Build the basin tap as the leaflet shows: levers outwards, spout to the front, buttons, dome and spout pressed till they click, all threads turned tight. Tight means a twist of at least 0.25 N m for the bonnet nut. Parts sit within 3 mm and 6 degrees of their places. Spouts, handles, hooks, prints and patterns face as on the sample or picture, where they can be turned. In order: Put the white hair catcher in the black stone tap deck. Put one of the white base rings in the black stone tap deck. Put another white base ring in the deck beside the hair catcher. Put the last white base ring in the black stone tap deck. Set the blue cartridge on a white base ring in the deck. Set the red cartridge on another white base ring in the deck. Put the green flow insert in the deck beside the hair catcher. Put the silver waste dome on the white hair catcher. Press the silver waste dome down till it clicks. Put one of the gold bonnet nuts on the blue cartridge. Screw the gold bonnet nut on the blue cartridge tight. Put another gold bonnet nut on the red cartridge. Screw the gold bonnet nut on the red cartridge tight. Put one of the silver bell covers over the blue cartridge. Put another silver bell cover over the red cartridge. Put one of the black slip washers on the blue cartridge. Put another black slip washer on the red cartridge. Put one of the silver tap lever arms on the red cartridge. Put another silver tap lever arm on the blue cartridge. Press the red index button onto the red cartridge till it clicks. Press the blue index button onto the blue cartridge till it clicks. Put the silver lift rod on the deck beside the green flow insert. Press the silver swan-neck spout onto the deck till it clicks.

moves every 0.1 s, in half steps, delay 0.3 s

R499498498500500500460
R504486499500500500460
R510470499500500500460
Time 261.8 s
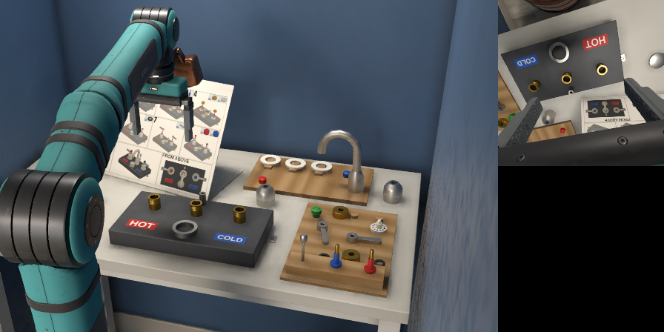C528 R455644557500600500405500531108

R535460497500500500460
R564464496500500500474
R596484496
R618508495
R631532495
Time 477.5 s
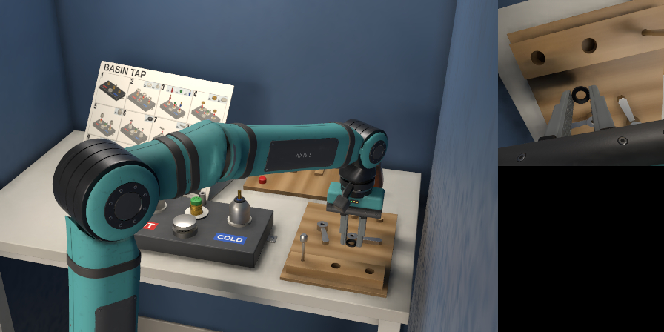C528 R547691528500600500404500527023

R358466534
R358466536
R360466540
R361468544
R362468548
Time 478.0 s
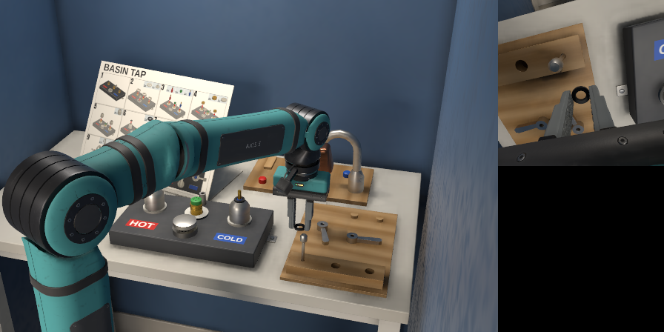C528 R523685534500600499404500527023

R362468550
R363466553
R366468555
R367468559
R368468561
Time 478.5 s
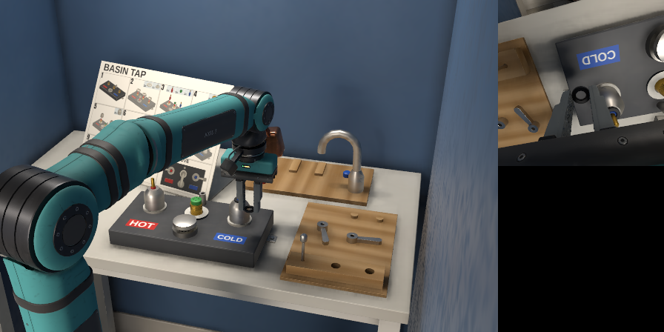C528 R496679543500600499404500527023

R369466564
R369468566
R372472570
R375476571
R384484568
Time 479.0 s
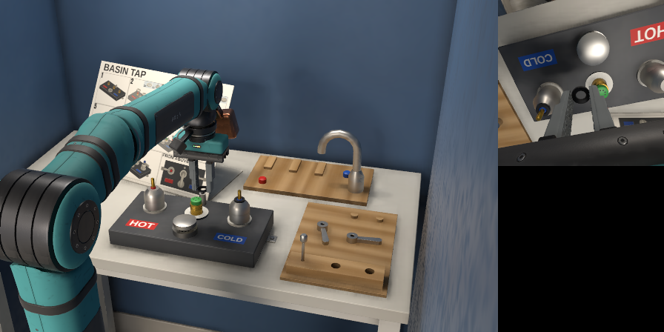C528 R471673555500600500404500527023

R398492558
R421506543
R444514528
R466514514
R485510506
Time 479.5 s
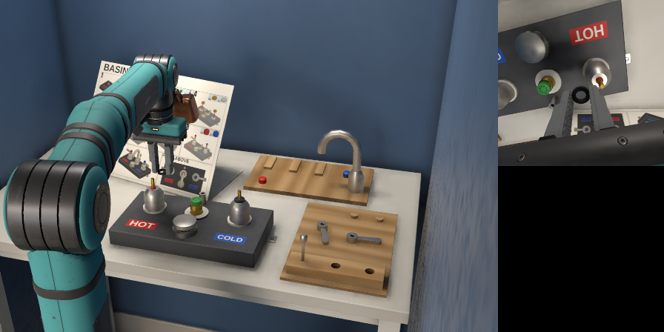C528 R449671568500600499404500527023

hold
hold
hold
hold
hold
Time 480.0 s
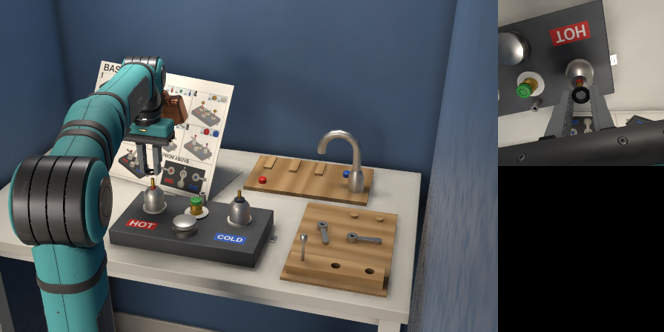C528 R445673570499600500404499528023

hold
R503498497
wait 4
R501508498
R501518498
R501528498
R499530498
R499532498
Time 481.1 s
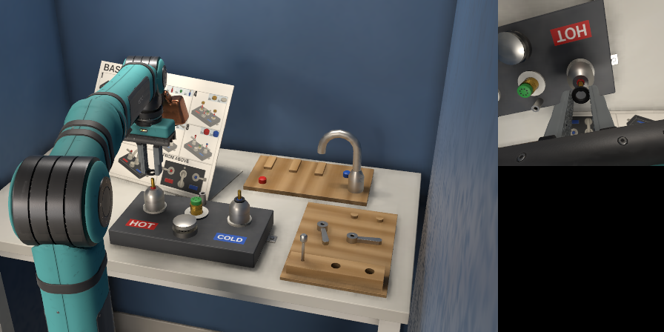C528 R445674570499600500404499528023

R499534498
R499532498
R499524498
R501516498
hold
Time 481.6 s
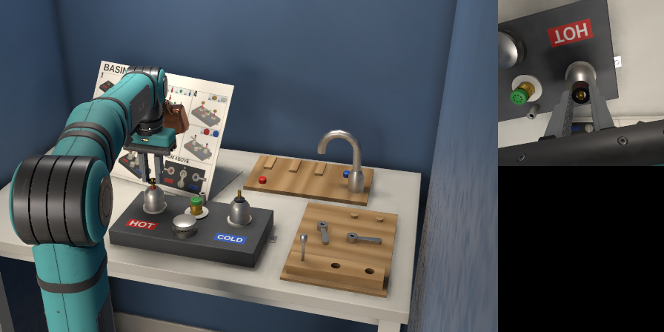C528 R445680570499600500404499528023

hold
hold
R499500498500500500511
hold
R499498498
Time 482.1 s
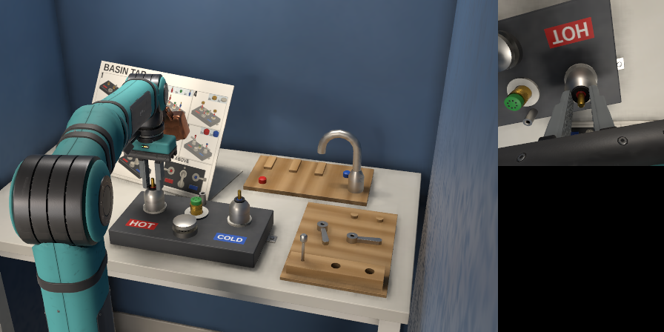C528 R445683570499600500404499528023

hold
R501492498
R501474498
R501452498
R503428497
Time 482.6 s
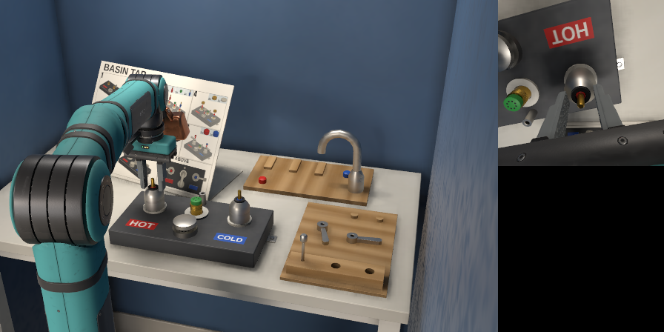C528 R445683570499600500404499528034

R512418499
R542430501500498500500
R576454503500494500508
R610484508500492500500
R632506511500490500500
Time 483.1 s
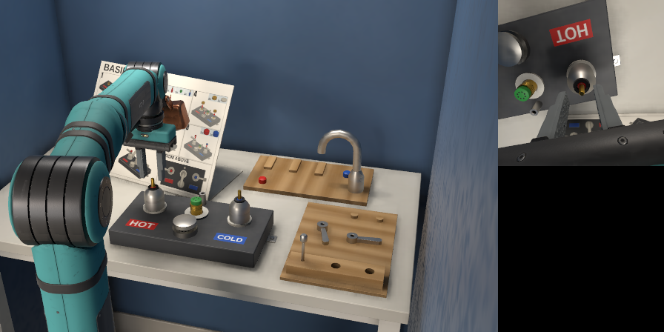C528 R446673570499600500404499527034

R643522510500490500500
R648530507500488500500
R648534503500486498500
R649536497502486498500
R649536489502486498500
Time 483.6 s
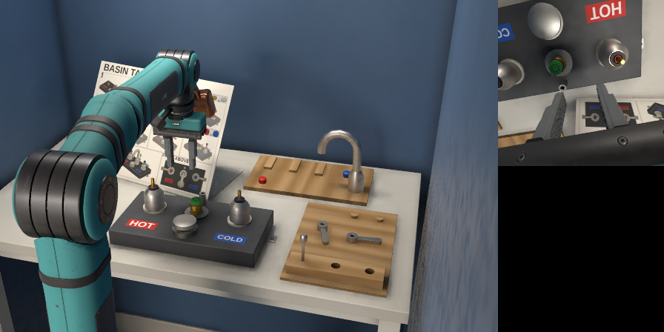C528 R468671572499600500402499522042

R648538484502486498500
R648538477500484498500
R645538472500484498500
R645538467500484498500
R641538461500486498500
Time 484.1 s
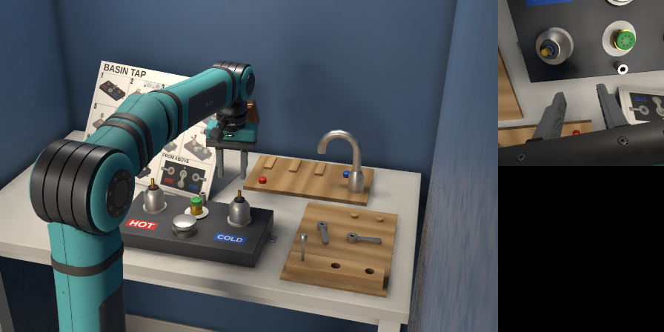C528 R497678571499600500401499513042

R639542456500488498500
R634546451500488498500
R622546454500490498500
R605546460500492498500
R578546472500494498500
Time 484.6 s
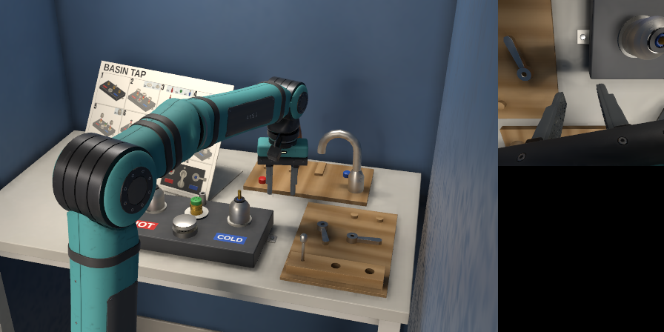C528 R525687564499600500400499503042

R552540482
R526528490
hold
R502504498
hold
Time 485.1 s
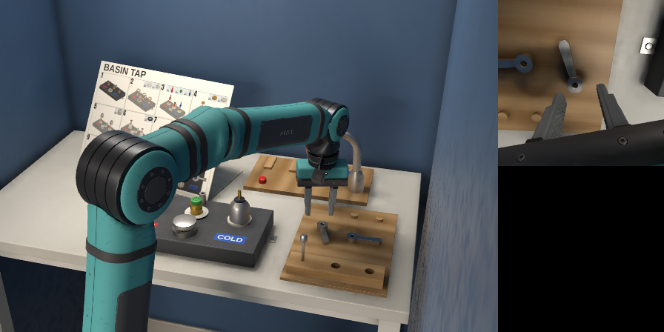C528 R543696558499600500400499498042

hold
hold
hold
R494496500
hold
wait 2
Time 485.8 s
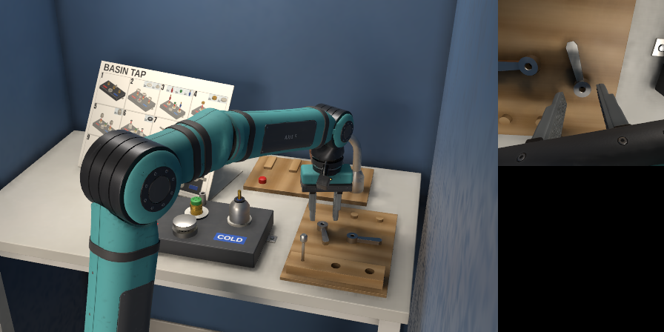C528 R544697558500600500400500498042

hold
R496514498
R496530498
R496538498
R498534500
R498522500
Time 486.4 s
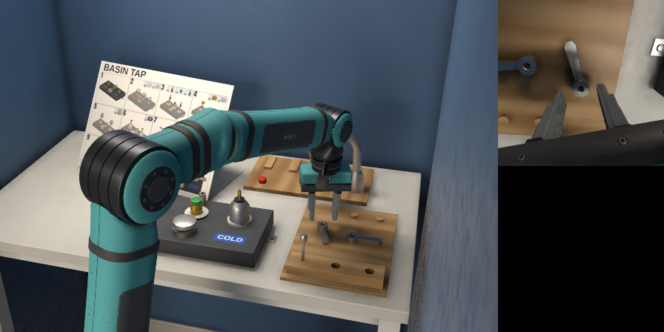C528 R543699558500600500400500498042

hold
R498502498
hold
R498496498500500500460
R498498500500500500460
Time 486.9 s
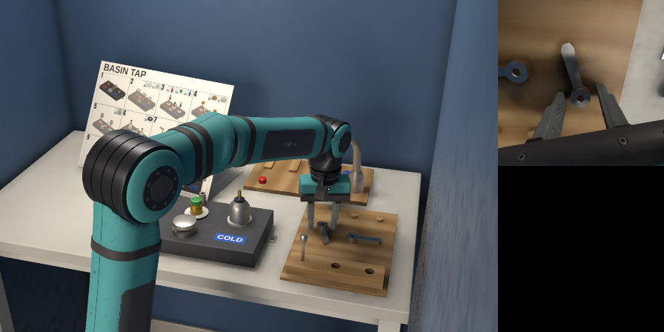C528 R543704558500600500400500498042

R498498500500500500469
hold
hold
hold
R496476500500504500500
R488454502500510500500
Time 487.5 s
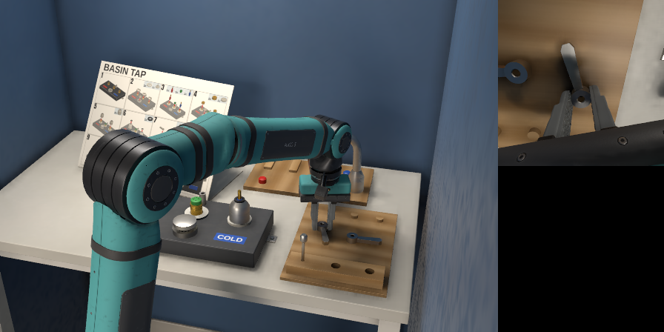C528 R543704558500600500400500498024

R468428511500524500500
R446416524500534500500
R425420540500544500500
R414432553500548500500
R407446557500552500500
R407456556500552500500
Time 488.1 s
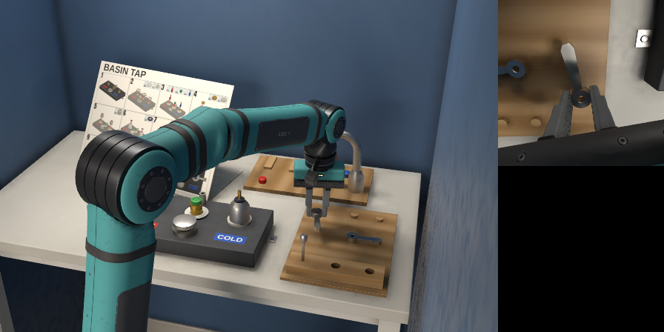C528 R537693561500600500401500514024

R408464549500552500500
R409468543502552499500
R410472538500552500500
R411474534500552500500
R412478529501552502500
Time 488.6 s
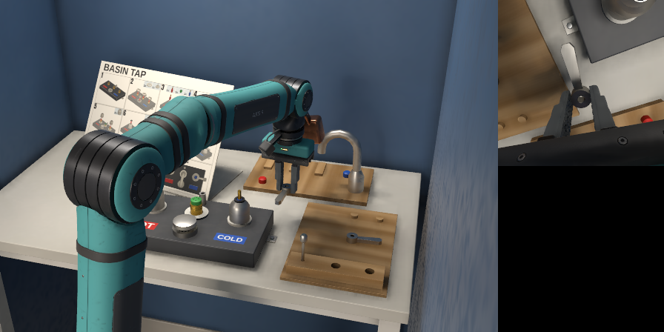C528 R520684571500600500412500547024

R414478525501552502500
R415478520501554502500
R414476515500552500500
R413478511500552500500
R412476506500552500500
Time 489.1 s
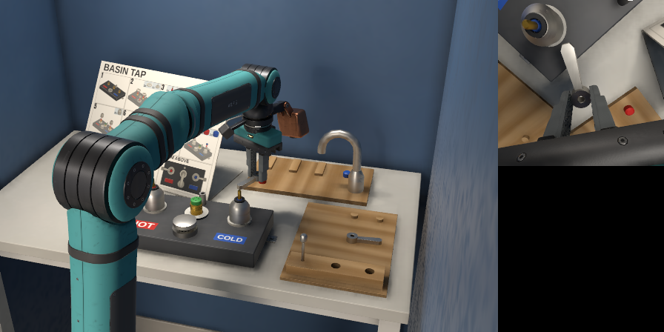C528 R501680578500600500437500577024

R411476501500552500500
R410476498500552500500
R406478494499552502500
R404476489499552502500
R401476483499552502500
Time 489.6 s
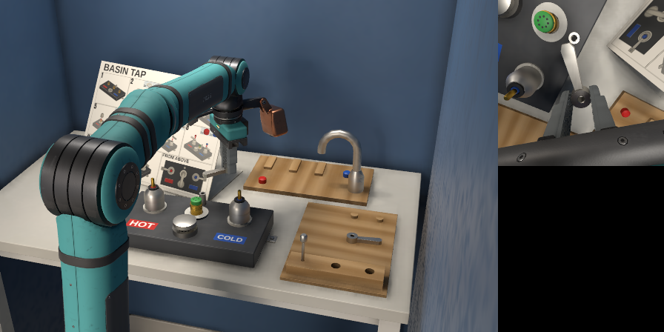C528 R486676579500600500464500593024

R397474477500552500500
R389476469500552500500
R383478463502552500500
R386486459500548502500
R395492463500540502500
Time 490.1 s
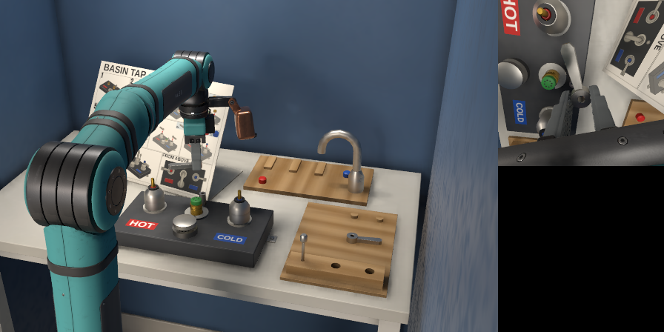C528 R466672576500600500499500600024

R418504475500530502500
R440514485500520502500
R465514492
R482508496
hold
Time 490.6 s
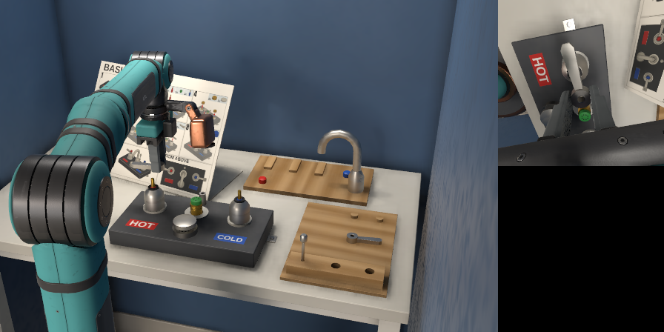C528 R446672570500600501526499596024

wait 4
R501498498
R503498497
hold
hold
hold
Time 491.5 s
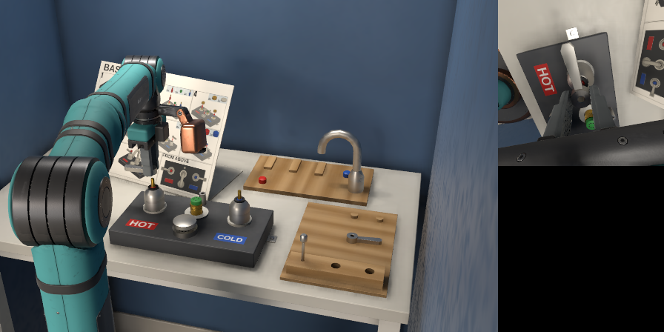C528 R445673570500600501527500596024

hold
R499508498499502498500
R501518496499504498500
R501528498
R501530498
R499532498
R499532498
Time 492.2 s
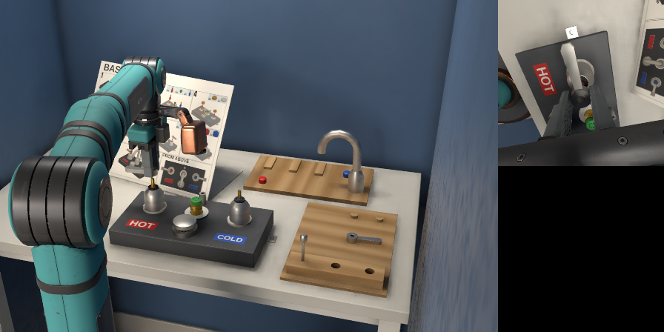C528 R445674570500600500528500596024

R501534498
R501530498
R501526498
R501524498
hold
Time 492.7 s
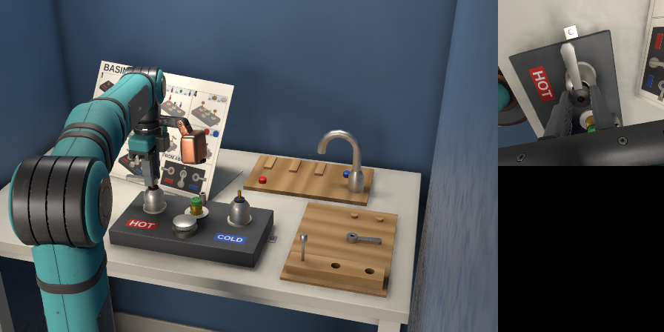C528 R445680570500600500529500596024

hold
hold
R501506498
R501496498
R501494498
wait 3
R501494498500500500511
hold
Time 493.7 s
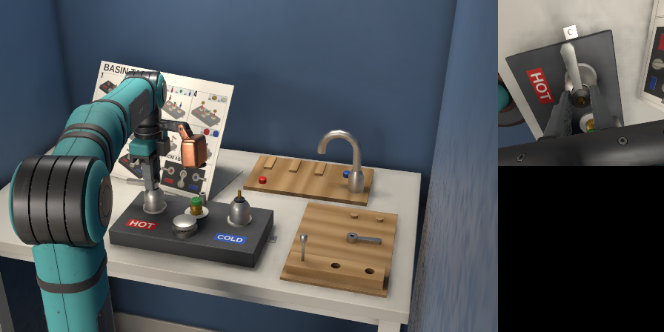C528 R445682570500600500529500596024

hold
hold
R499488498
R501468498
R516452497
R542446500
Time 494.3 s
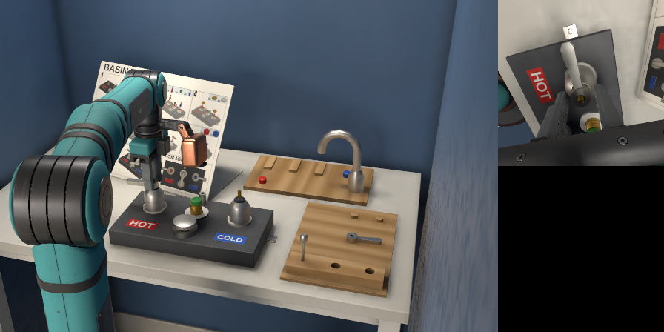C528 R445681570500600500529500596035

R577458506
R609478515500498500500
R630494521500496500506
R642508522
R647516517
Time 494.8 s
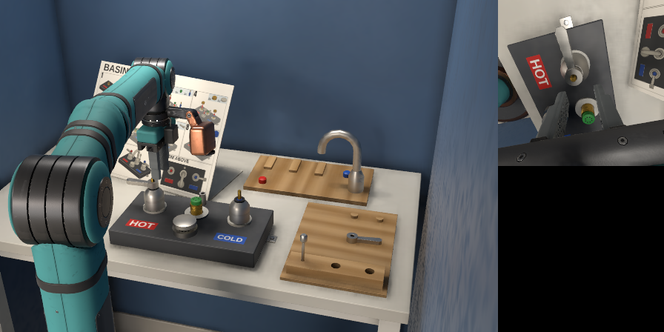C528 R454673571500600500529500596035

R649522511499496498500
R649524504
R649526498501496498500
R648526489502496499500
R648526479502496499500
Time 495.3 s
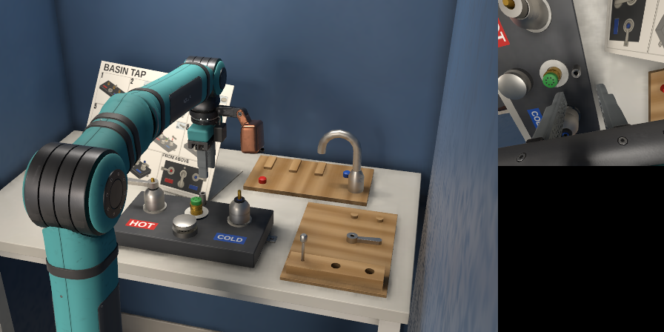C528 R483676574500600500526501596041

R647528470500494500500
R645526461
R643528453500496498500
R639526445500496498500
R635526438500496498500
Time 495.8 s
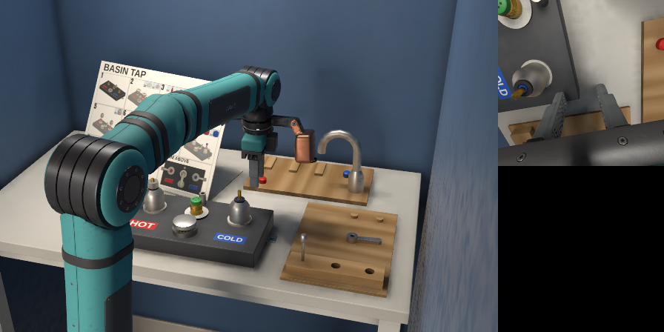C528 R511682571499600500523500597041

R631526434500496498500
R625528427500496498500
R620530421
R610532420500496498500
R600536429
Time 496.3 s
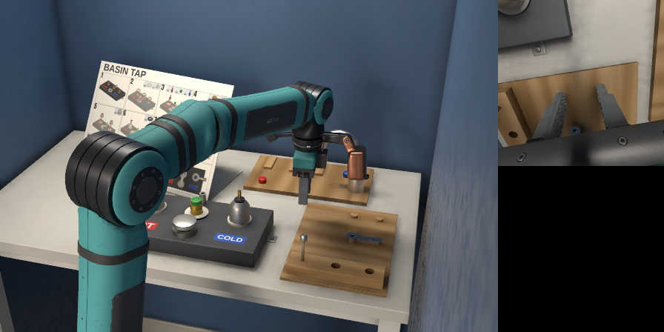C528 R540688558499600500520500598041

R581538445
R558540464
R537532479
R517520491
hold
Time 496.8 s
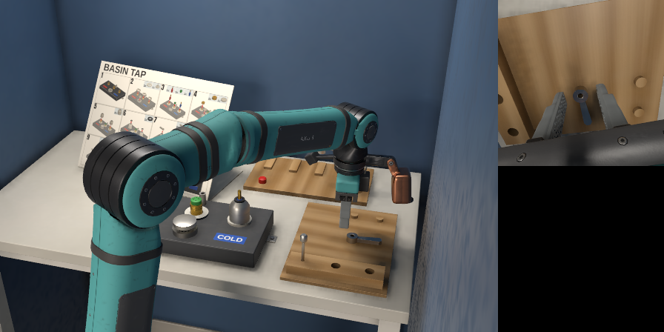C528 R558695546499600500519500598041

R500500498
hold
hold
hold
hold
R496496501
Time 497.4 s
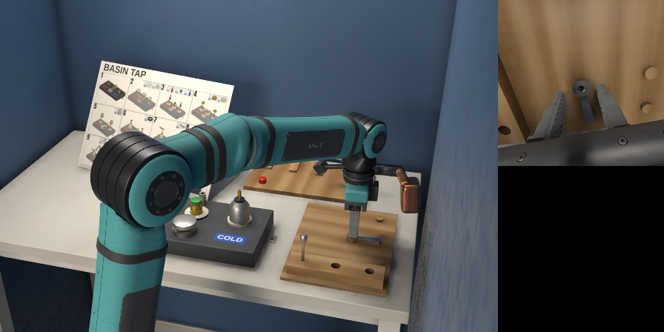C528 R559697545500600500519500598041

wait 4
R496514499502500500500
R496528499
R498538498
R498534498
R498522500
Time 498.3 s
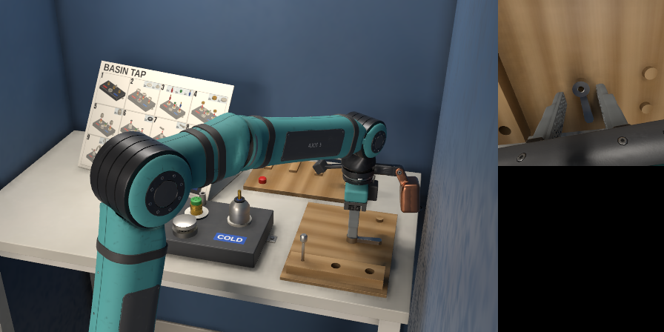C528 R559699546500600500519500598041

R498510498
hold
hold
R498498498500498500460
hold
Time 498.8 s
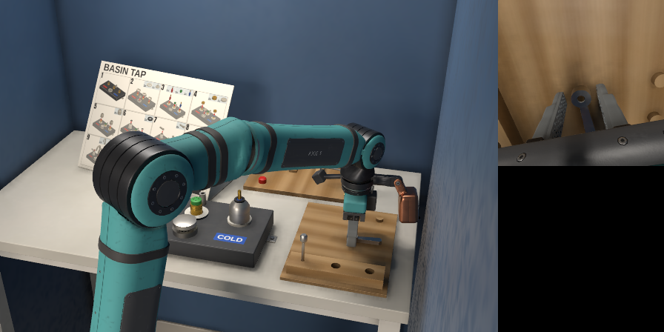C528 R559704546500600500519500598041

hold
hold
hold
hold
R494480501
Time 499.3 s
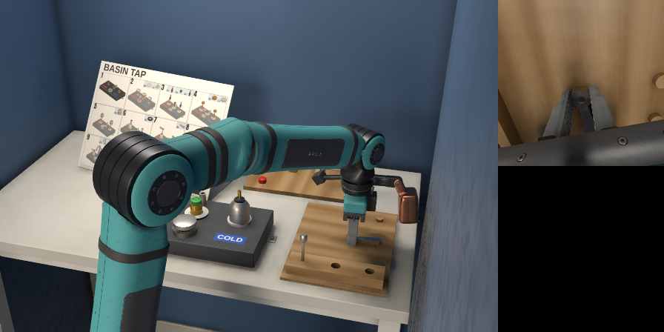C528 R559704546500600500518500598024

R487460504500502500500
R464438517
R438426528500504498500
R416424540
R401428546500504500500
R393432546
R386436542500506502500
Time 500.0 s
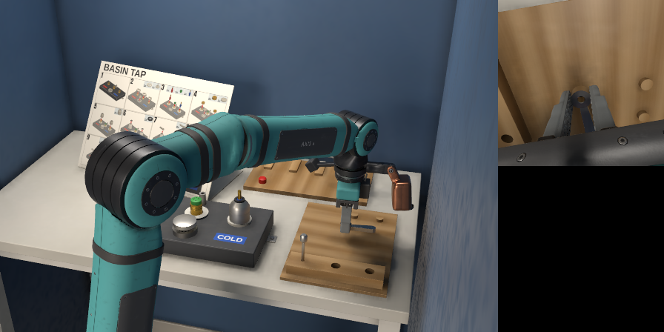C528 R550693550501600500520500598024

R381438535
R377440527500506500500
R374442516502506500500
R372444505
R371448494500504502500
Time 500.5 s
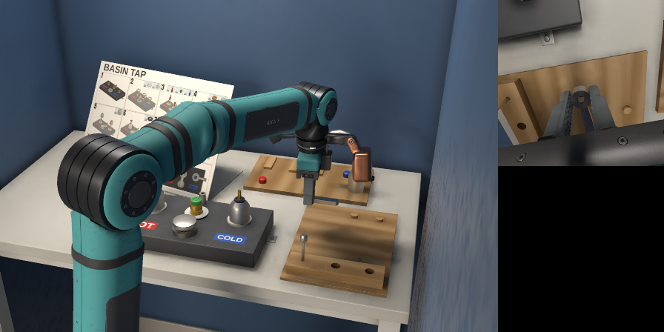C528 R528681558500600500523500597024

R375452486500504502500
R386462482
R402474480
R424492485501502502500
R445504490
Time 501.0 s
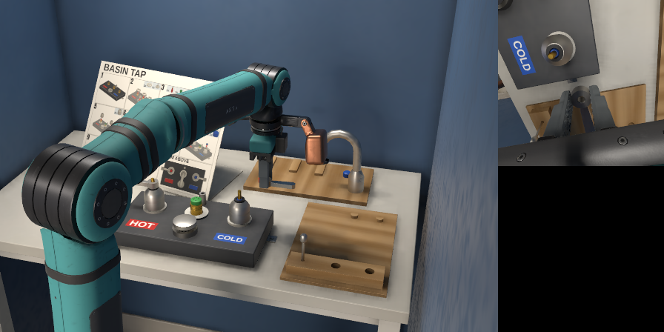C528 R506672557500600501526499597024

R467508494
hold
hold
hold
R499498498
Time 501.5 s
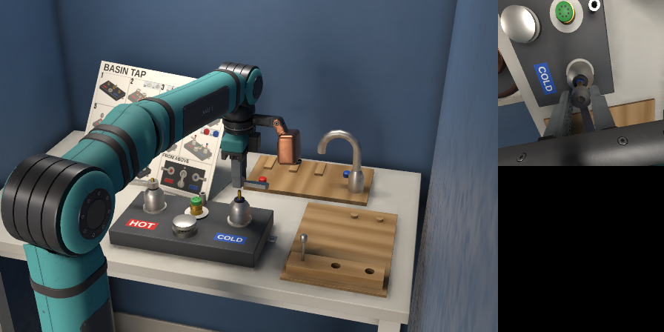C528 R495673555500600501527499596024

hold
hold
hold
R501498498
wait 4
R499508498499502498500
R499518498
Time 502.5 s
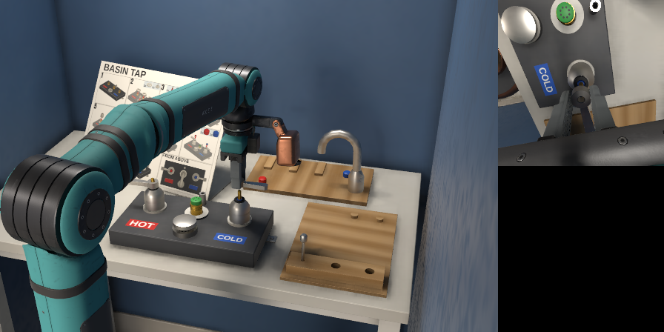C528 R495673555500600501527499596024

R499528498499504498500
R499532498
R499532498
R499532498500500500500
R499532498
R500530500
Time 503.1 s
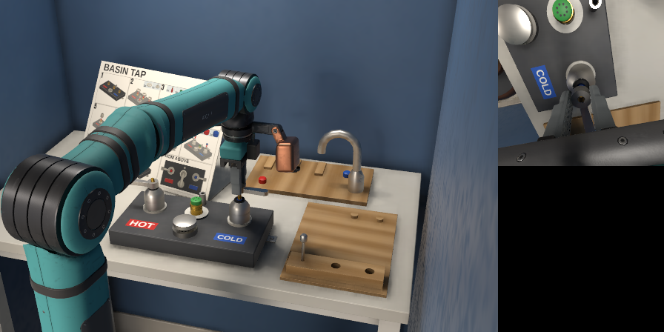C528 R495678555501600501528499596024

R499526498
R498522499
R498518499
hold
hold
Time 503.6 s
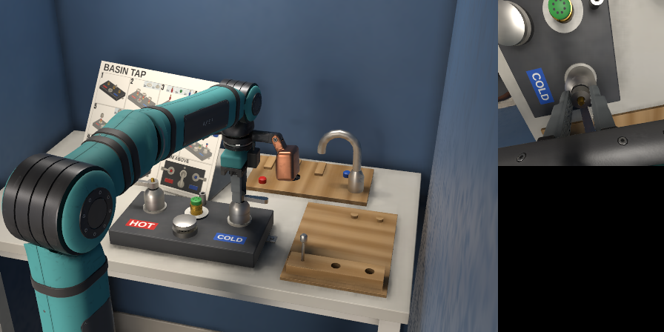C528 R496681555500600501528499596024

R499506498
R499496498
R499494498
hold
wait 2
R499494498500500500511
